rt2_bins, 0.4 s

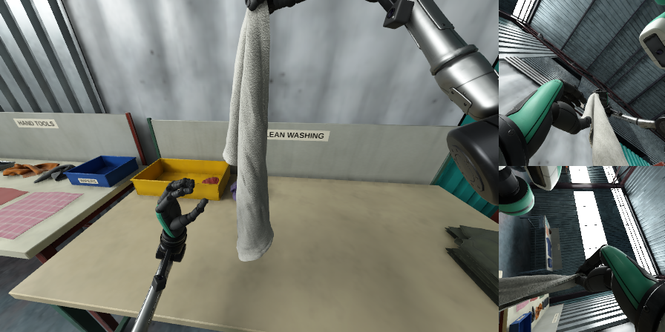R 461 31 1492, 12 87 -48, -79 38 48, 0, tips 14 39 125, 19 51 126, 4 50 126, -13 47 122, -28 49 109. L 408 161 1155, 16 -80 57, 11 -56 -82, 30, tips 15 -24 124, 21 -69 125, 4 -69 125, -13 -70 122, -28 -72 109. Base. Head 6 24. Camera 122 9 1390, 88 9 -47, 10 -100 -1

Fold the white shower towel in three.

0 126 134 129 128 128 128 255 128 128 128 128 128 128 128 128 128 128 128 128 128 128 128 136 139 129 121 127 91 176 128 128 128 128 128 128 128 128 128 128 128 128 128 128 128 128 128 128 128 128
